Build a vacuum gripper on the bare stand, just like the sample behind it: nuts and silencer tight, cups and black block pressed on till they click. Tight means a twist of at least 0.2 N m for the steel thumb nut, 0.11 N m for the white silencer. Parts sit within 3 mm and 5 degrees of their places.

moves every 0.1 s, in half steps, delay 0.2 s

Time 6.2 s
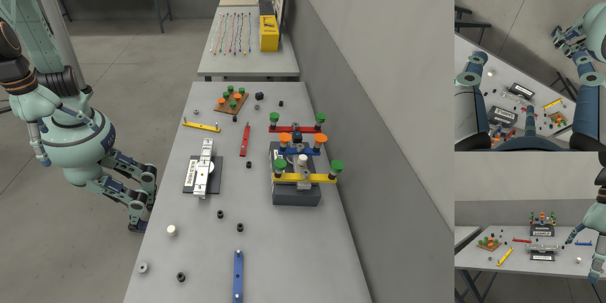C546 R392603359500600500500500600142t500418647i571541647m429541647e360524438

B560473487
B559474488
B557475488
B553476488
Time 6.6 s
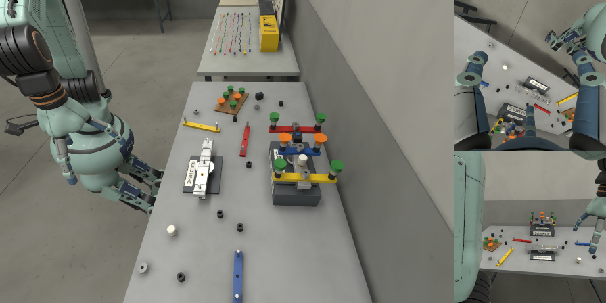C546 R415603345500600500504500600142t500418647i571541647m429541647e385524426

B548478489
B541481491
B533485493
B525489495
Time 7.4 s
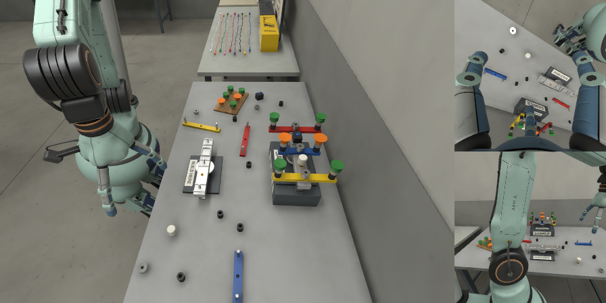C546 R440603329499600501508499600142t500418647i571541647m429541647e413524410

hold
hold
hold
hold
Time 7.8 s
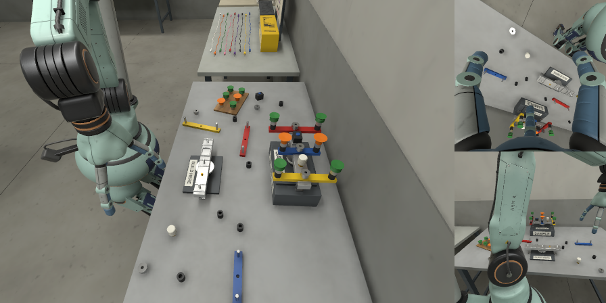C546 R439603329500600500508500600142t500418647i571541647m429541647e413524411

R509506495500506500500t500507500i494497500m506497500
R519514490500514500500t500512500i490494500m510494500
R523516488500516500500t500511500i490494500m510494500
R525518489498516499500t500509499i491495499m509495499
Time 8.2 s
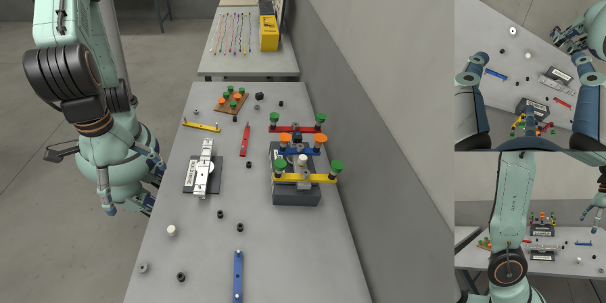C546 R440604329500600501512500599139t500423647i567539647m433539647e413524410

R527520489498518499500t500506500i491495500m509495500
R531522484500522500500t500505500i490495500m510495500
R541530479500528500500t500505500i490494500m510494500
R550538474498534499500t500507500i490494500m510494500
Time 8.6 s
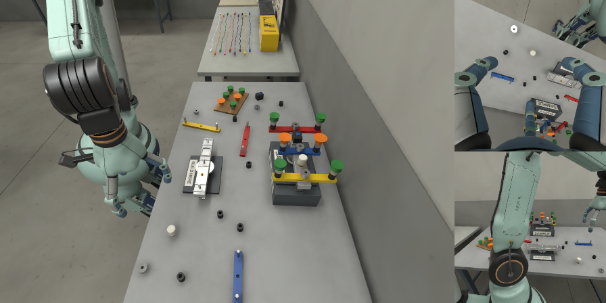C546 R446608326500600500525500597112t500434647i555532647m445532647e415525406

R556540473500538497500t500508500i490494500m510494500
R556542473501540498500t500508500i490494500m510494500
R557544472500540500500t500508500i490494500m510494500
R557544472498540499500t500509500i490494500m510494500
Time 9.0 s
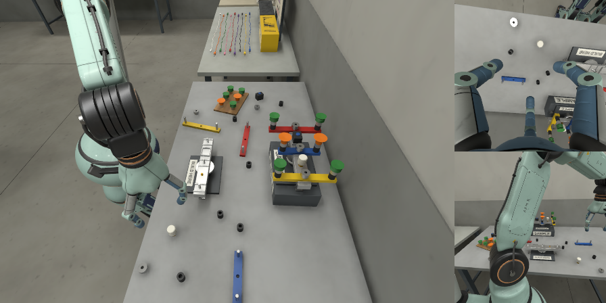C546 R457617320500600500550500586087t500443647i542525647m458525647e421529398

R555544471498538499500t500509500i489494500m511494500
R557546472498538499500t500511500i495497500m505497500
R557546472500538497500t500512500i495497500m505497500
R556546473500538497500t500512500i497498500m503498500
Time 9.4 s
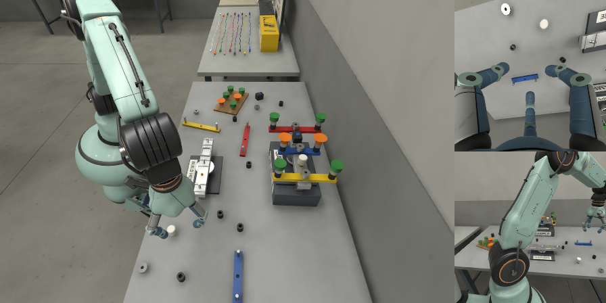C546 R472628313499600500576501564059t500456647i530517647m470517647e430539385

R554546472500540500500t500503499i494497498m506497498
R554548472500538500500t500513496i481489493m519489493
R554550472498536499500t500504499i495497499m505497499
R553550474498536499500t500512497i489494496m511494496
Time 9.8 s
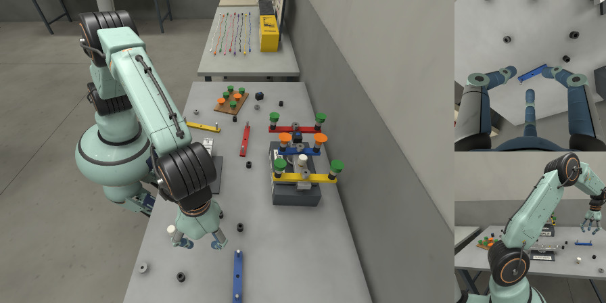C546 R484638307499600501592501539039t500467646i522513645m478513645e438550376

R552550475500536497500t500498502i510506503m490506503
R549552476500536497500
R545552477498532499500
R539550481498528499500
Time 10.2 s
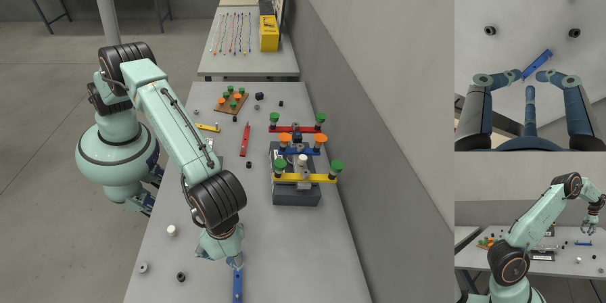C546 R495650301500600501599500512037t500472646i522513645m478513645e446564369

R530544486498520499500
R523540488498514499500
R515534492498510499500
R508530496500506500500
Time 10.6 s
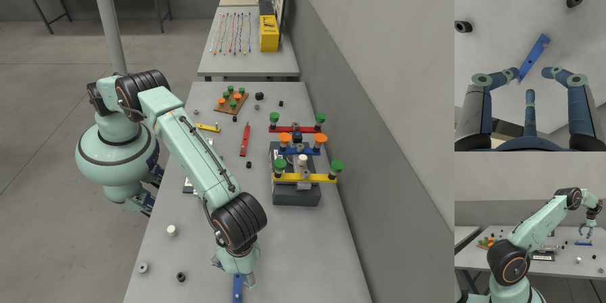C546 R502659298500600500600500497044t500470646i526515646m474515646e450574365

R503522500
R501514498
R500508500
hold
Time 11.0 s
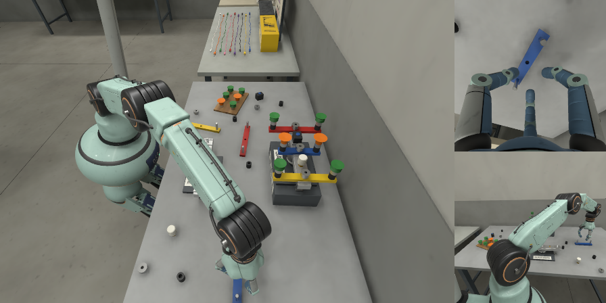C546 R503665297499600500600501493044t500470646i526515646m474515646e451580363

hold
hold
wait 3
R497518503
R495538506
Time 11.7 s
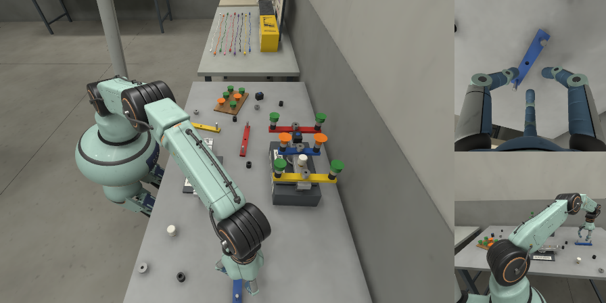C546 R503665297500600500600500493044t500470646i526515646m474515646e451580363

R496550507501500498500
R498550506
R497540503
R500528500
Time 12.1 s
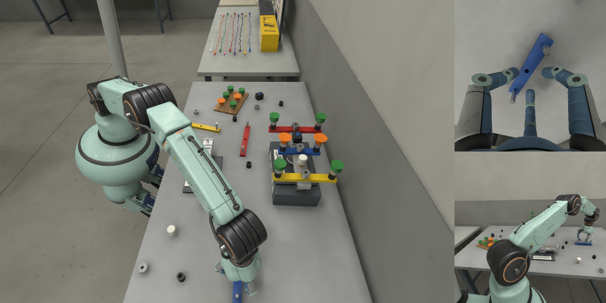C546 R502675299500600500600500493044t500470646i526515646m474515646e452582363

R500514500
R500504500
hold
Rt500504500i497498500m503498500
hold
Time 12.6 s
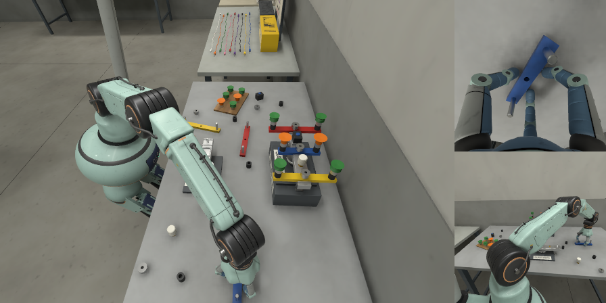C546 R502679299500600500600500493044t500470646i526515646m474515646e453584362

Rt500504500i497498500m503498500
Rt500504500i497498500m503498500
Rt500504500i497498500m503498500
Rt500502500i497498500m503498500
Rt500499500i496498500m504498500
Ri501500500m504498500
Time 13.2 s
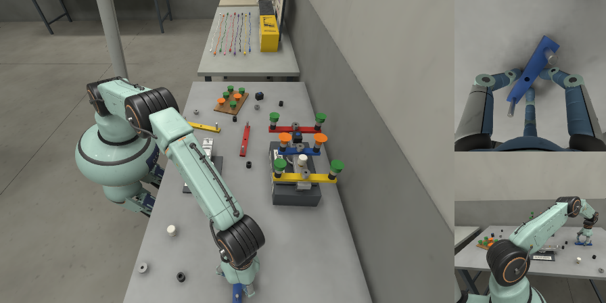C546 R502678299500600500600500493034t500475647i521513646m478513646e452584362

Rm504497500
Rm504497500
Rm504497500
Rm505497500
Rm505497500
Rm505497499
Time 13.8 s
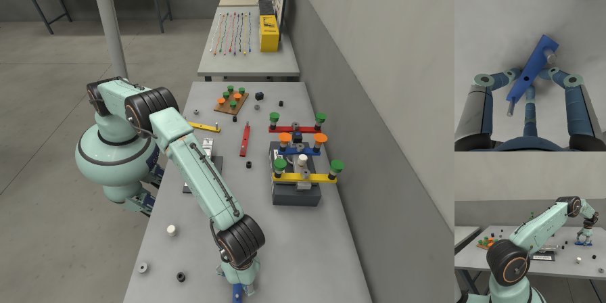C546 R503678298501600500600499493032t500472647i522513646m484510647e452584362

Rt500503499i497499499m503497498
Rt500507498i493496498m506495496
Rt500510497i489494496m510493495
Rm509493495
Rt500509497m508492496
Ri498496499m505492497
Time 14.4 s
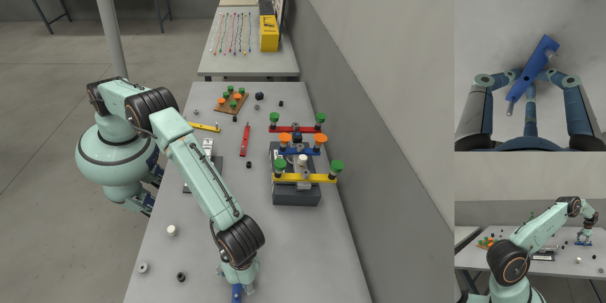C546 R502678298500600500600500493024t500474646i516510645m488510646e452584362

R502504501t500510497m504491497
R502506501i500495499
R502508501
Rm503490497
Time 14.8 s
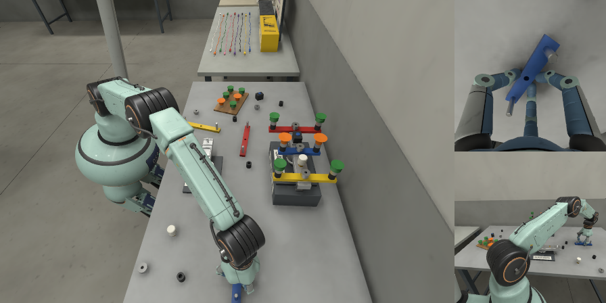C546 R502678298500600500600500493022t500474646i514510644m489509645e453584362

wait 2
R499476507500498500500
R496442520500492500500i500495499m502490497
R485416550500478503500
R474414582499462504500
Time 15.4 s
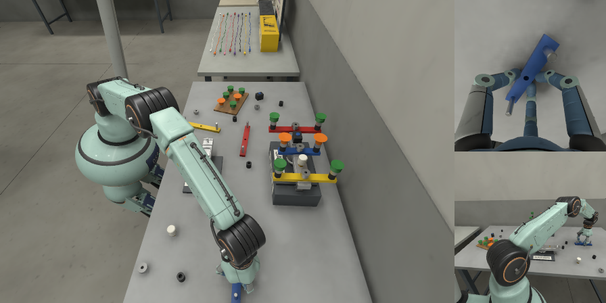C546 R502675300499600500600501495022t500473647i515509644m489508646e452578365

R470428605499450504500t500511496i501495500m501490497
R464444618501444506500
R463460623501440506500
R462468627499438504500
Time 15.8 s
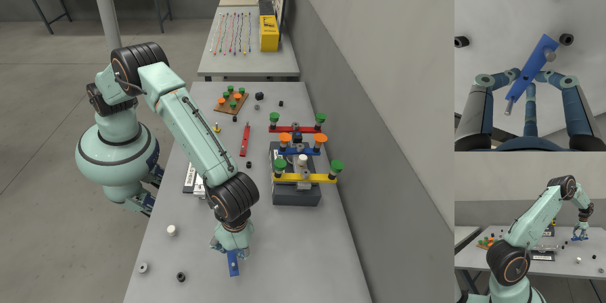C546 R497659318498600498597503525022t500473647i515509645m489508646e447554381

R459476627499438504500
R460482630500438503500i502495498m501492497
R460488630503438503500
R461492629503438503500
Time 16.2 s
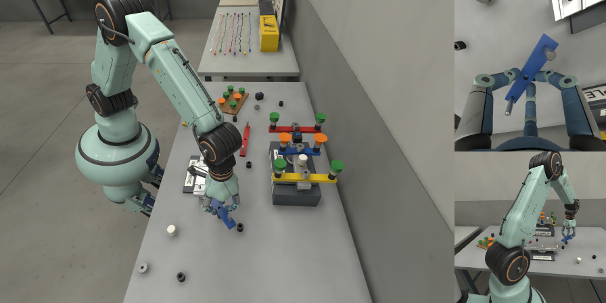C546 R488652346497600495575505566022t500473647i515509645m489508646e438536400

R462498627502438501500
R462502621502442501500
R467504605502450501500
R474506585502458501500i495498498m507494496
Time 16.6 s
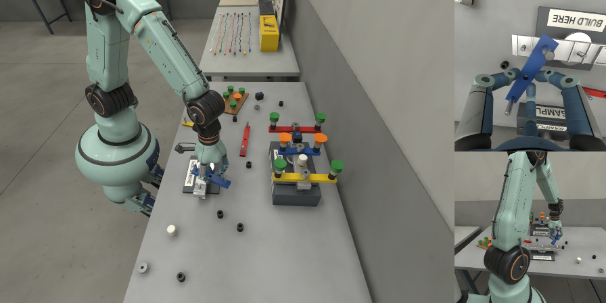C546 R480651374499600494537506593022t500473647i515508644m489508645e427527415

R483508558502472501500
R489510535502484501500
R496506517502492501500
Ri498496499m505492496
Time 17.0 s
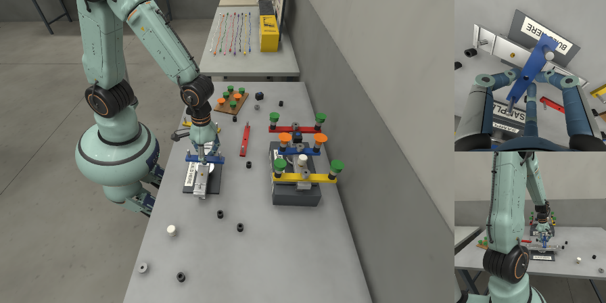C546 R475653391500600494511506599021t500474647i514509643m491509645e423525420

hold
hold
Rm504491496
hold
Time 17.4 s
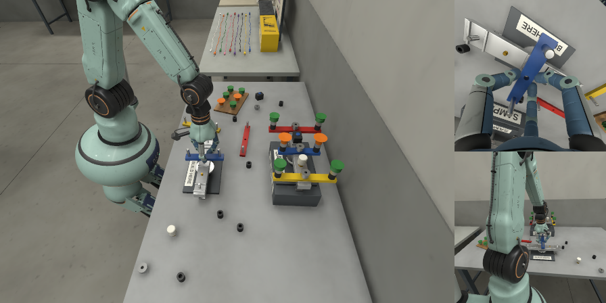C546 R475653392499600495509505599020t500474647i513509644m491509645e423525420

hold
R497500500
R496500502t500510496i499495498m503491496
R493500502
R492502504
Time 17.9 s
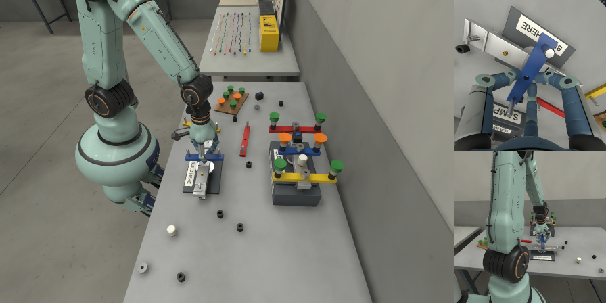C546 R474653392499600495509505599020t500474647i513509644m491509644e423525420

R493504502
R497506500
R500508500i499496499m502491497
R502508501
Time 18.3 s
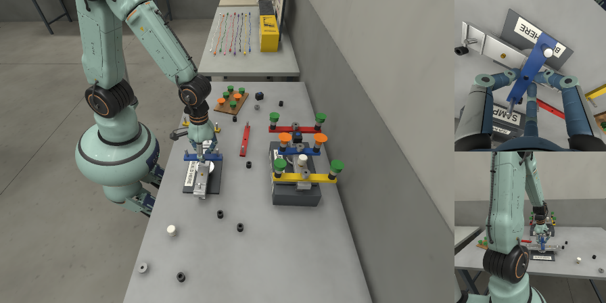C546 R473654393499600495509505599020t500473647i513508643m491509644e423525420

R500508500
R500508500
R500510500
R500510500
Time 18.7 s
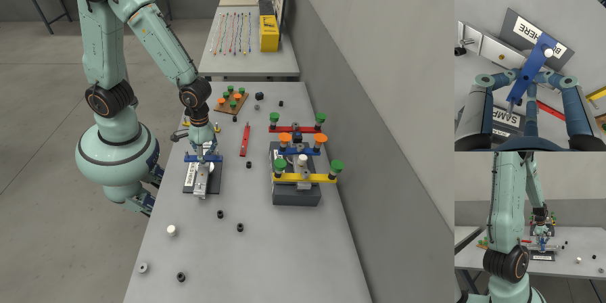C546 R473656393499600495509505599020t500473647i513508643m491509644e424526420

R500508500
R500508500
R500510500i500496500m501490498
R500510500
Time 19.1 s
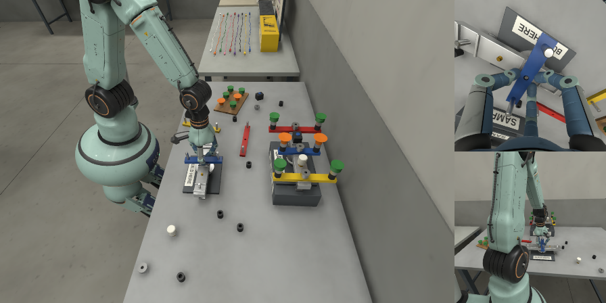C546 R473658393499600495509505599020t500473647i513508643m491509644e426526419

R500506500
hold
hold
R500502497501500498500t500506498i500498499m501495498
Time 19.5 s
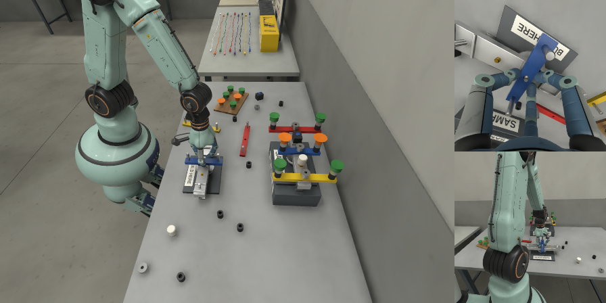C546 R473660393499600495509505599021t500473647i513508644m490508645e427527419

R500502497503500500500t500501500i501500500m501500500
R500500500503500500500t500497500i502501500m498501500
R500496500504500498500t500495500i504501500m496501500
R500478500504502498500t500493499i509504501m486506500
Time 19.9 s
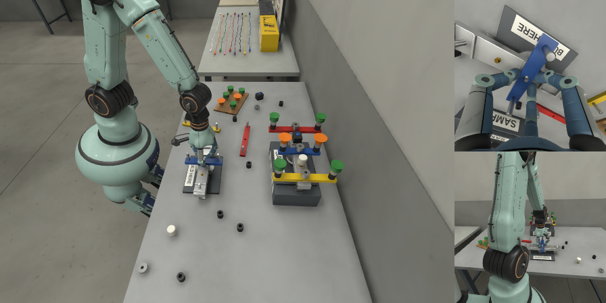C546 R473660393499600496509504600022t500473647i513509644m490510645e427527418

R506460505503508500500t500496500i511505502m483507501
R530456527503532500500t500501500m487505501
R553464549506556499500t500503500i505502502m494502501
R565482562503570500500m499500501
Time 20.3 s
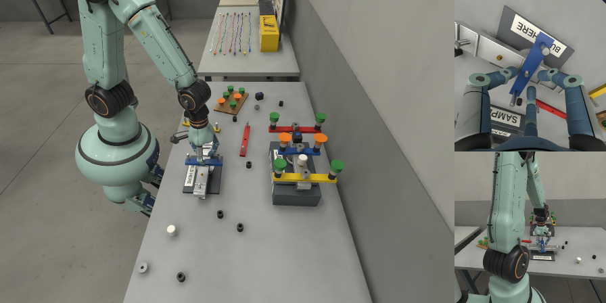C546 R474654394500600498515502599042t500466647i522513645m477515646e423525421

R572498567503578500500i501501501
R573508568501580498500
R573516568501580498500
R573522568503580500500
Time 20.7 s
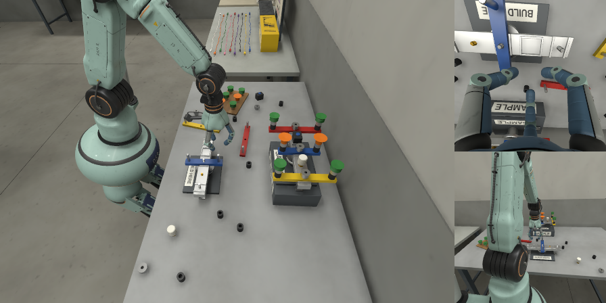C546 R487651406500600499558501581045t500469647i526515646m473516647e427527422

R573526568503580500500
R570532566501576498500
R564534561501570498500
R553536552501560498500
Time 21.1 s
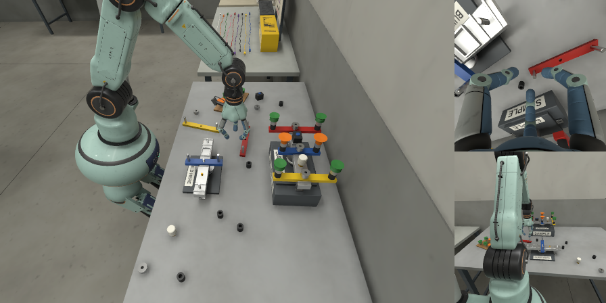C546 R503655421499600499594501533045t500469647i526515647m474516647e440533425

R542534540501546498500
R528530526503530497500
R514524511501514498500
R505514504501506498500
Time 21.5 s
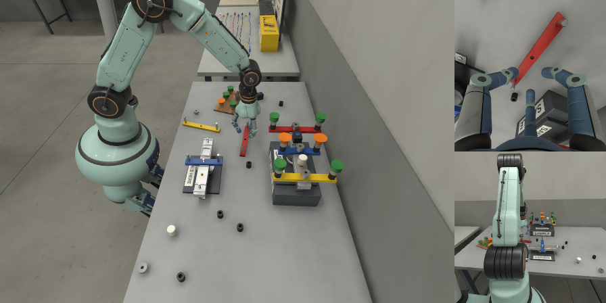C546 R516663433499600499599501485045t500469647i526515647m474516647e453542429

hold
hold
hold
hold
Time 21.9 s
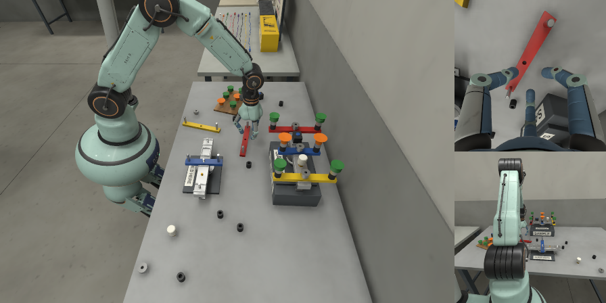C546 R517666434500600500598500481045t500469647i526515647m474516647e454543429

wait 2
R496518505
R491536508
R490546510500498500500
R492546506
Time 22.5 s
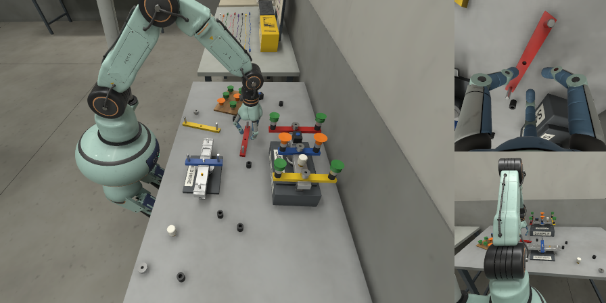C546 R517667434500600500598500481045t500469647i526515647m474516647e455543430

R496538502
R499526502
R500514500
hold
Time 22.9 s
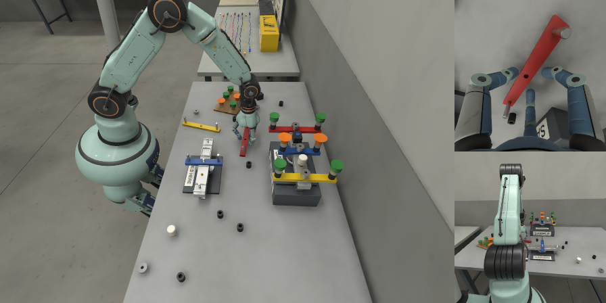C546 R515677436500600500598500482045t500469647i526515647m474516647e460548431

Rt500505500i496497500m504497500
hold
Rt500505500i496497500m504497500
Rt500499500i496498500m504498500
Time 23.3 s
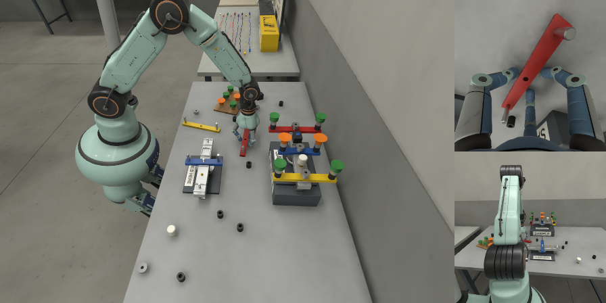C546 R515678436500600500598500482039t500472647i524513647m476514647e460548431

Rt500499500i496498500m504498500
Ri496498500m504498500
Ri496498500m504498500
Ri496498500m504498500
